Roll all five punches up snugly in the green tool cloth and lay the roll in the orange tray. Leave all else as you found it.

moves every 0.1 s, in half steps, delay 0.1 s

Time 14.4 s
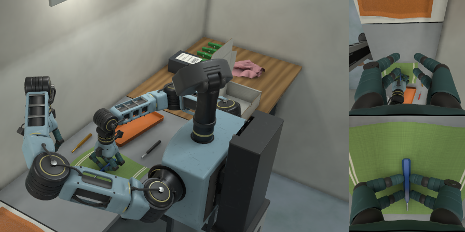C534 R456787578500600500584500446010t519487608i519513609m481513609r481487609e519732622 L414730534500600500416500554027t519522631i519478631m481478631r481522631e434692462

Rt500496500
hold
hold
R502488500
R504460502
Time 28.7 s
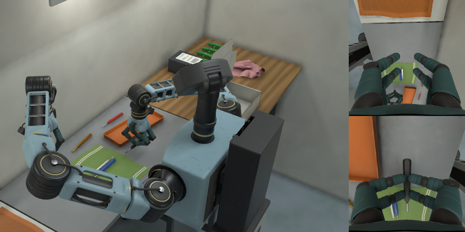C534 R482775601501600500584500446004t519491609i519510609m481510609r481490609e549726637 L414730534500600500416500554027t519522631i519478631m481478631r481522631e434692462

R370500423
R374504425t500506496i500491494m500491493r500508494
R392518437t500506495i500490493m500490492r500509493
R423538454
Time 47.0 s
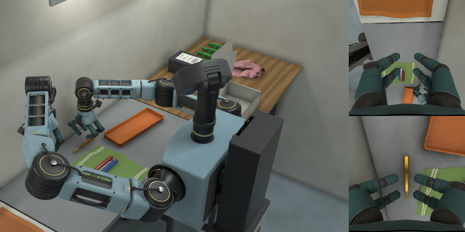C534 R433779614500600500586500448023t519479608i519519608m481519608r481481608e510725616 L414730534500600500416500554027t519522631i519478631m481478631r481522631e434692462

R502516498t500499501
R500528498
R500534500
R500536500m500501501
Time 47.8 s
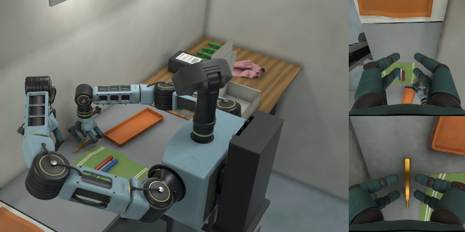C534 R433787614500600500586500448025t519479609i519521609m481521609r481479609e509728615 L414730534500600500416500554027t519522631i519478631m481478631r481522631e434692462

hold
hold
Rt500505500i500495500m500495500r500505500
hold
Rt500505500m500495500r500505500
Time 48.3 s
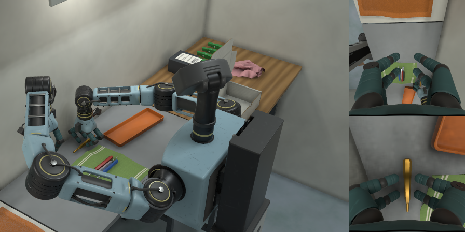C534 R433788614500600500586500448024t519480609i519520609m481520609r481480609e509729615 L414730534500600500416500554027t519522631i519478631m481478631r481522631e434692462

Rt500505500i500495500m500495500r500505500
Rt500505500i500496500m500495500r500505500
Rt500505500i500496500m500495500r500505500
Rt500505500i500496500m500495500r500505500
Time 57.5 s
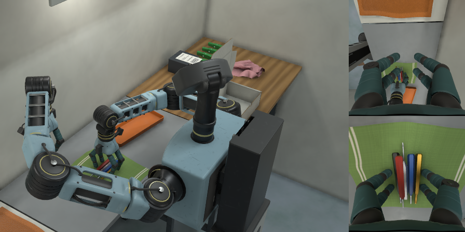C534 R456783577500600500584500446058t519463631i519537631m481537631r481463631e518732622 L414730534500600500416500554027t519522631i519478631m481478631r481522631e434692462

hold
hold
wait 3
R502494500
R502490500
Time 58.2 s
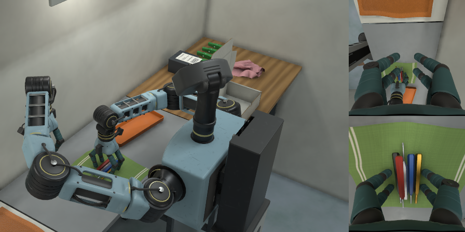C534 R456783577500600500584500446059t519462631i519537631m481537631r481463631e518732622 L414730534500600500416500554027t519522631i519478631m481478631r481522631e434692462

R502482500
R502474500
R502460500
R502452500
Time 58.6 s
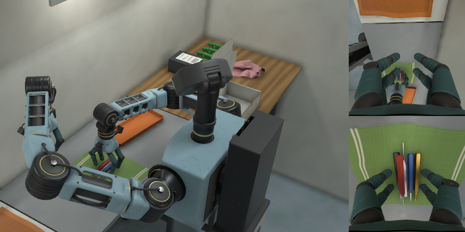C534 R456780577500600500584500446059t519462631i519537631m481537631r481463631e518731622 L414730534500600500416500554027t519522631i519478631m481478631r481522631e434692462

R502460500
R502476498
hold
hold
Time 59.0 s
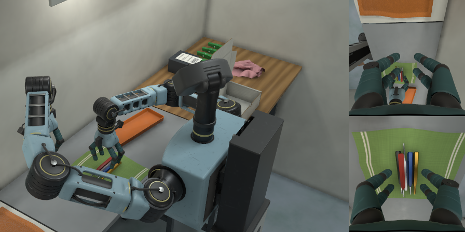C534 R457774577500600500584500446059t519462631i519537631m481537631r481463631e518728622 L414730534500600500416500554027t519522631i519478631m481478631r481522631e434692462

hold
hold
R492490518t500512500i500488500m500488500r500512500 L509526528500502502500
R483482540500502500500 L517556556
R468482575t500512500i500488500m500488500r500512500 L524584583
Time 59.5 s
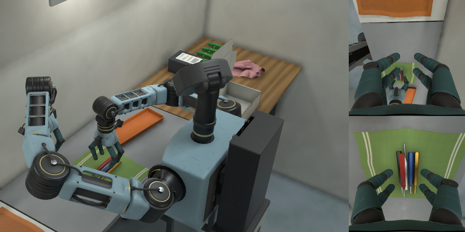C534 R456774578500600500584500446049t519468631i519533631m481533631r481467631e517728622 L415731536500600500416500555027t519522631i519478631m481478631r481522631e434692462

R456488601500504500500t500504499i500494499m500495499r500505499 L526596597
R449498615t500513496i500480494m500481494r500519494 L529602605
R451508613t500504499i500494499m500494499r500506499 L531606605502502500500
R460524591502502502500t500512497i500483495m500483495r500517495 L531608605
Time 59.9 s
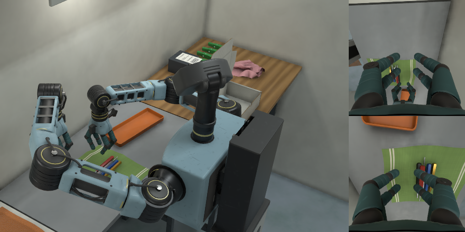C534 R449772593501600499583499444021t519481629i519518629m481518629r481482629e518726624 L418747551500600499416500555027t519522631i519478631m481478631r481522631e433696474

R473538563t500496502i500506503m500506503r500494503 L531608605
R487536534 L530606599502502500500
Ri500510503 L526604591
L522598570
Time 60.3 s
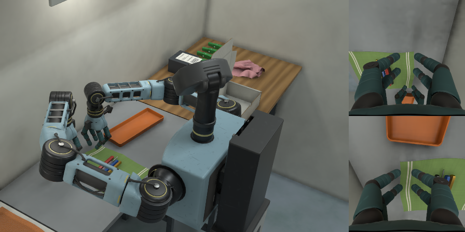C534 R444777604500600500583500444023t519479631i519518631m481519630r481481630e518727623 L423764568501600499417501556027t519522631i519478631m481478631r481522631e434704490

L515586544
L509558522
L504530508502500502500
hold
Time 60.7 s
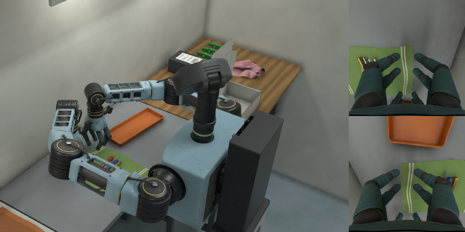C534 R444778604500600500583500444028t519478631i519522631m481522631r481478631e518727623 L425777576501600500417501556027t519522631i519478631m481478631r481522631e438711500

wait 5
R502498496
hold
hold
hold
R500512498 L500514498
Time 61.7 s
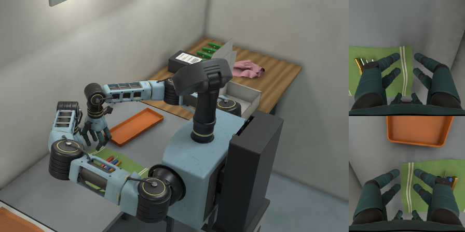C534 R444778604500600500583500444028t519478631i519522631m481522631r481478631e518727623 L425778576500600500417500556027t519522631i519478631m481478631r481522631e438712501

R500526498 L500528498
R500534498 L500536498
R502530498 L500532498
R502520498 L502520498
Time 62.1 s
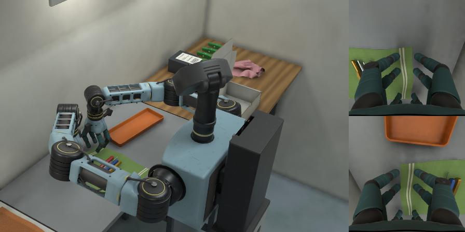C534 R444781604500600500583500444028t519478631i519522631m481522631r481478631e518728623 L425781576500600500417500556027t519522631i519478631m481478631r481522631e438714501

hold
hold
hold
L500502498i500499500m500499500
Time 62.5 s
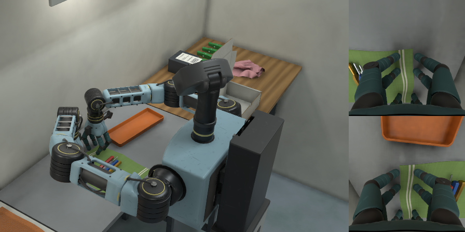C534 R444783604500600500583500444027t519478631i519521631m481521631r481478631e518729623 L425783576500600500417500556027t519522631i519479631m481479631r481522631e438715501

hold
R504502498t500505500i500496500m500496500r500505500 L502502496t500494500i500504500m500505500r500495500
R508502496 L506502494
R512502494t500505500i500496500m500496500r500505500 L512502490t500494500i500504500
R514502492t500505500i500496500m500496500r500505500 L514502490t500494500i500504500m500505500r500495500
R514502490t500505500i500496500m500496500r500505500 L514502488t500494499i500504500m500504500r500495500
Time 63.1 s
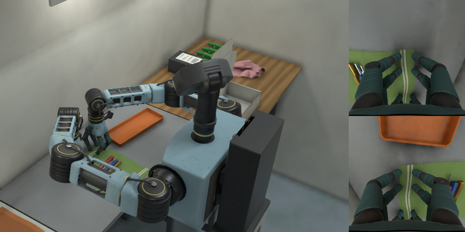C534 R445783603500600500583500444019t519483631i519518631m481518631r481482631e519729623 L426783575500600500417500556018t519517631i519483631m481483631r481518631e437715500

R516502488t500505500i500496501m500497501r500505500 L514502488m500504500r500495500
R514502490t500504500i500497501m500497501r500505500 L512502490t500497500i500503501m500504501r500495500
Ri500497501m500497501r500504500 Li500503501
Rt500505498i500493498m500493498r500508497 Lt500496498i500505498m500506498r500493497
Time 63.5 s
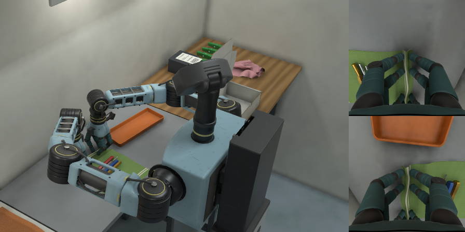C534 R447783602499600500583501444008t519488631i519512631m481513631r481487631e520730624 L427783574500600500417500556007t519511631i519488630m481489630r481512631e436714499

Rt500515493i500480490m500480490r500522489 Lt500486493i500519490m500519490r500478489
Rt500519490i500473484m500474484r500528483 L502502498t500482490i500525485m500526484r500471483
Rt500514493i500480489m500481489r500521488 Lt500487494i500519490m500519489r500478488
Rt500512495i500483491m500484492r500518491 Lt500488495i500517491m500517491r500480490
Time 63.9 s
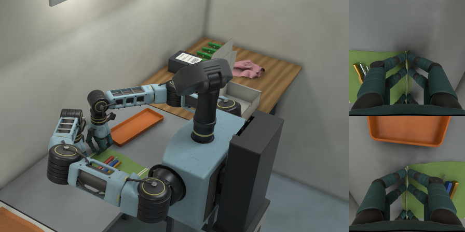C534 R447783601500600500583500444000t519492630i519508630m481508629r481492630e520730624 L428784573500600500417500556000t519507629i519492629m481493629r481509630e436714498

Rt500510496i500486493m500487494r500515493 Lt500489496i500516493m500516492r500482491
Rt500509497i500487494m500488495r500513494 Lt500490496i500514493m500514493r500483492
Rt500508497i500489495m500490496r500512495 Lt500492496i500513494m500512494r500485493
R502498498t500506498i500491496m500492497r500510496 L504496498t500494497i500509496m500509496r500489495
R508482494i500492497m500493497r500508497 L510480494t500495498i500507497m500507497r500491496
R516464490t500504498i500494497m500495498r500507497 L518462488t500496499i500506498m500506498r500492497
R528448481t500503499i500495498m500496499r500505498 L528446479r500493497
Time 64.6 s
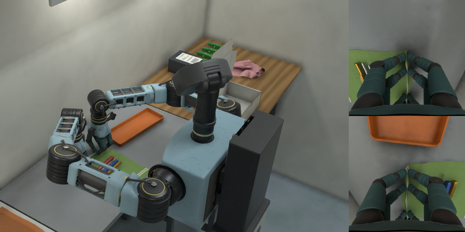C534 R447782601500600500583500444000t518492630i519509630m481508630r481492630e520730624 L429782573500600500417500556000t519507630i519492630m481493629r481509630e436714498

R537442475i500497499m500498499r500504499 L537438473t500497499i500505498m500505498
R545448469t500502499r500503499 L547444467i500504499m500504499r500494498
R551458467i500498499m500499499r500502499 L555456463t500499499i500502499m500502499r500496498e493464470
R555474465t500501500i500499500m500499500 L559474459t500499500i500501500m500501500r500497499e493472470
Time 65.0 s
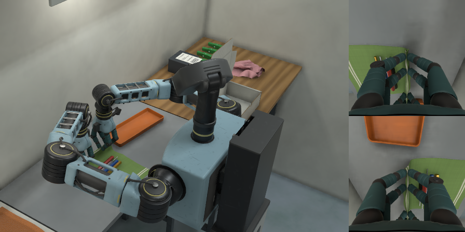C534 R453774597499600501583501444001t518492630i519509630m481509630r481492630e523727627 L435773569499600501417499556000t519507630i519491630m481493630r481509630e435709493

R557486463m500500501r500501500 L561486459t500499500m500501500r500498499e493482470
R557498463i500498499m500499500r500502499 L561500459t500499500i500501500m500500501r500498500e493492474
R555508463 L559510459i500501500r500499500
R551514465i500499500r500501500 L553518463t500500501i500500501
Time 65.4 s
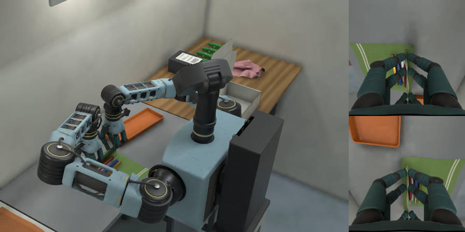C534 R462772592499600501583501444001t518492631i519509630m481509630r481492630e527727629 L444771563499600501417499556000t519507630i519491630m481492631r481509631e433705488

R543518469m500499500 L545522467
R530514479m500501500 L531516477
Ri500499500r500501500 Lt500499500i500501500
Rr500500499 Lr500498500
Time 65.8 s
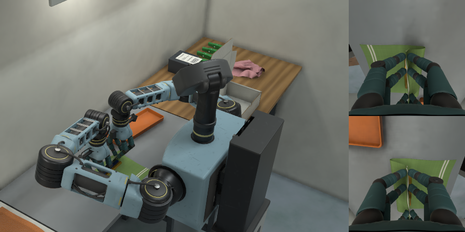C534 R468774587499600501583501444001t518492631i519510631m481510631r481492631e531728631 L451774558500600500417499556001t519508631i519490631m481492631r481509631e433705485

R504500498
Rr500499500
Lt500499499
Rt500499501i500501500m500501501r500499501 Lt500500499i500500499m500500499r500500499
Rt500494501i500506500m500505501r500494501 Lt500506500i500495500m500495500r500505500
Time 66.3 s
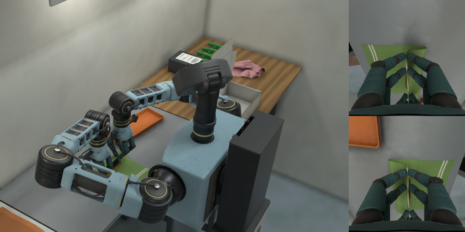C534 R469775587500600500583500444001t518492631i519510631m481510630r481491630e531729631 L451774558500600500417500556001t519507631i519490631m481492631r481508631e433705485

Rt500488500i500510500m500510500r500489500 Lt500512500i500490500m500489500r500511500
Rt500488500i500511500m500511500r500488500 Lt500513500i500488500m500487500r500513500
hold
Rt500496500
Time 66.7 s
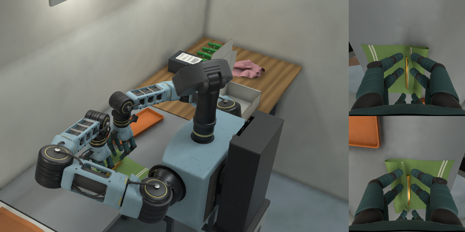C534 R469774587500600500583500444020t518482631i519518631m481518631r481482631e531729631 L451774558500600500417500556018t519517631i519483631m481483631r481517631e433705485

Lt500502500i500498500
hold
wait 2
R508498492 L510500494
R524498481 L524498483
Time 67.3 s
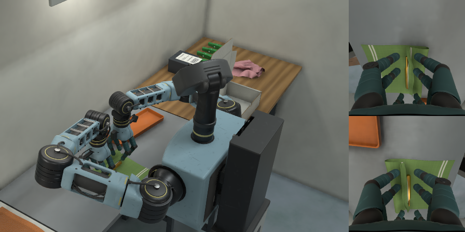C534 R469775587500600500583500444028t518478631i519522631m481522631r481478631e531729631 L451774558500600500417500556028t519522631i519478631m481478631r481522631e433705485

R539498471 L537498473
R551496465 L549496465
R563500456 L559500457
R573508448 L569508448
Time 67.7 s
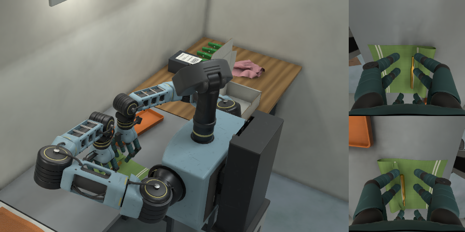C534 R474774584499600501583501444028t518478631i519522631m481522631r481478631e532729631 L456774555500600500417499556028t519522631i519478631m481478631r481522631e432704483

R581516442 L577516444
R585520440e514510504 L579520442
R571518450 L565518452
R545512467498500498500 L541512469
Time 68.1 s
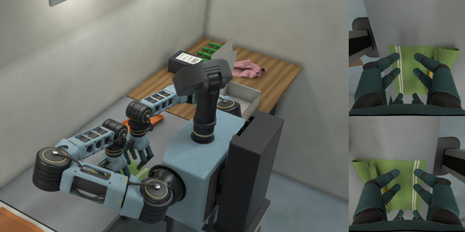C534 R486776575499600501583501444028t518478631i519522631m481522631r481478631e535731632 L467776547499600501417499556028t519522631i519478631m481478631r481522631e432704481

R522506483
hold
hold
hold
